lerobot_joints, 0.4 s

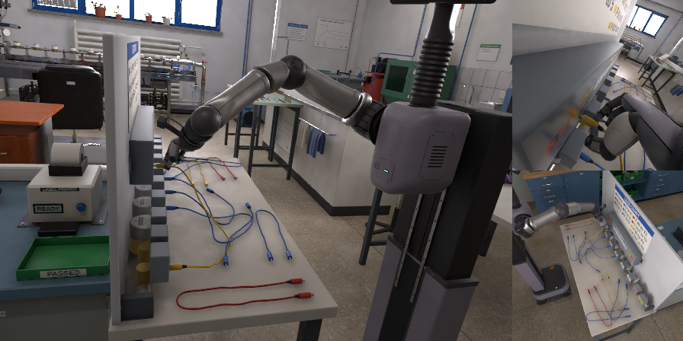R joints 118 13 36 71 89 73 -26, 650 -181 1033, 46 -2 -89, -5 -100 0, 2, tips 13 27 90, 16 45 93, 6 38 53, -8 36 47. Torso joints 819. Base. Camera 685 727 1352, -29 -90 -32, -96 27 10
{"j1.pos": 118.0, "j2.pos": 12.7, "j3.pos": 36.0, "j4.pos": 70.8, "j5.pos": 89.5, "j6.pos": 73.0, "j7.pos": -26.4, "grip.pos": 3, "thumb_x.pos": 12.7, "thumb_y.pos": 26.6, "thumb_z.pos": 90.4, "index_x.pos": 15.7, "index_y.pos": 44.8, "index_z.pos": 92.5, "middle_x.pos": 5.7, "middle_y.pos": 38.0, "middle_z.pos": 52.7, "ring_x.pos": -8.2, "ring_y.pos": 36.0, "ring_z.pos": 46.5, "t1.pos": 818.8, "forward.pos": 0.0, "left.pos": 0.0, "turn_left.pos": 0.0}

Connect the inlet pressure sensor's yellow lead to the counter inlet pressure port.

{"j1.pos": 115.9, "j2.pos": 11.3, "j3.pos": 36.7, "j4.pos": 65.8, "j5.pos": 90.1, "j6.pos": 72.9, "j7.pos": -29.4, "grip.pos": 0, "thumb_x.pos": 16.8, "thumb_y.pos": 48.6, "thumb_z.pos": 76.4, "index_x.pos": 21.7, "index_y.pos": 22.8, "index_z.pos": 71.5, "middle_x.pos": 5.7, "middle_y.pos": 38.1, "middle_z.pos": 52.7, "ring_x.pos": -8.2, "ring_y.pos": 36.1, "ring_z.pos": 46.5, "t1.pos": 818.8, "forward.pos": 0.2, "left.pos": 0.1, "turn_left.pos": 0.0}
